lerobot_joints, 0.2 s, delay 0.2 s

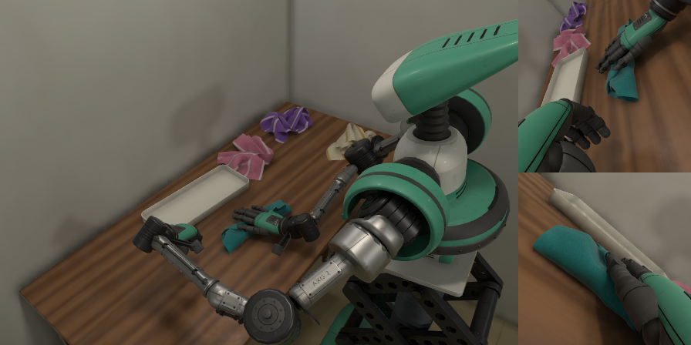R joints 55 4 -93 91 -13 -92 95, 453 118 752, 37 -3 -93, 92 -7 38, 29, tips 56 104 74, 27 143 97, 5 153 102, -17 143 100, -40 123 85. L joints 46 63 -32 84 103 -80 -69, 504 352 867, 2 -1 -100, -26 97 -1, 51, tips 14 -14 124, 21 -79 125, 4 -80 126, -13 -80 122, -28 -82 109. Torso joints 223. Base. Camera -70 814 1708, 46 -63 -62, -83 -56 -4
{"right_j1.pos": 54.7, "right_j2.pos": 3.7, "right_j3.pos": -92.8, "right_j4.pos": 91.4, "right_j5.pos": -12.8, "right_j6.pos": -91.9, "right_j7.pos": 95.4, "right_grip.pos": 30, "right_thumb_x.pos": 55.8, "right_thumb_y.pos": 104.2, "right_thumb_z.pos": 73.6, "right_index_x.pos": 27.0, "right_index_y.pos": 143.3, "right_index_z.pos": 97.1, "right_middle_x.pos": 4.6, "right_middle_y.pos": 153.5, "right_middle_z.pos": 101.8, "right_ring_x.pos": -17.1, "right_ring_y.pos": 142.7, "right_ring_z.pos": 100.5, "right_little_x.pos": -39.7, "right_little_y.pos": 123.2, "right_little_z.pos": 84.9, "left_j1.pos": 45.9, "left_j2.pos": 63.5, "left_j3.pos": -31.9, "left_j4.pos": 83.6, "left_j5.pos": 102.9, "left_j6.pos": -80.3, "left_j7.pos": -68.9, "left_grip.pos": 53, "left_thumb_x.pos": 14.4, "left_thumb_y.pos": -13.6, "left_thumb_z.pos": 124.2, "left_index_x.pos": 20.8, "left_index_y.pos": -79.4, "left_index_z.pos": 125.3, "left_middle_x.pos": 3.8, "left_middle_y.pos": -79.5, "left_middle_z.pos": 125.5, "left_ring_x.pos": -12.7, "left_ring_y.pos": -80.1, "left_ring_z.pos": 122.0, "left_little_x.pos": -27.6, "left_little_y.pos": -81.9, "left_little_z.pos": 109.1, "t1.pos": 223.0, "forward.pos": 0.0, "left.pos": 0.0, "turn_left.pos": 0.0}

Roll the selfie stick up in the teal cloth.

{"right_j1.pos": 55.2, "right_j2.pos": 3.4, "right_j3.pos": -91.6, "right_j4.pos": 88.7, "right_j5.pos": -11.8, "right_j6.pos": -89.5, "right_j7.pos": 94.4, "right_grip.pos": 32, "right_thumb_x.pos": 56.2, "right_thumb_y.pos": 102.1, "right_thumb_z.pos": 76.8, "right_index_x.pos": 27.4, "right_index_y.pos": 143.7, "right_index_z.pos": 96.9, "right_middle_x.pos": 4.6, "right_middle_y.pos": 153.6, "right_middle_z.pos": 101.6, "right_ring_x.pos": -18.2, "right_ring_y.pos": 146.8, "right_ring_z.pos": 95.2, "right_little_x.pos": -40.4, "right_little_y.pos": 122.4, "right_little_z.pos": 85.2, "left_j1.pos": 46.0, "left_j2.pos": 63.4, "left_j3.pos": -32.0, "left_j4.pos": 83.4, "left_j5.pos": 102.8, "left_j6.pos": -80.4, "left_j7.pos": -68.9, "left_grip.pos": 53, "left_thumb_x.pos": 14.3, "left_thumb_y.pos": -12.9, "left_thumb_z.pos": 124.1, "left_index_x.pos": 20.8, "left_index_y.pos": -79.8, "left_index_z.pos": 125.2, "left_middle_x.pos": 4.2, "left_middle_y.pos": -79.9, "left_middle_z.pos": 125.5, "left_ring_x.pos": -12.8, "left_ring_y.pos": -80.3, "left_ring_z.pos": 122.0, "left_little_x.pos": -27.2, "left_little_y.pos": -81.5, "left_little_z.pos": 108.9, "t1.pos": 222.8, "forward.pos": -0.1, "left.pos": 0.0, "turn_left.pos": 0.0}
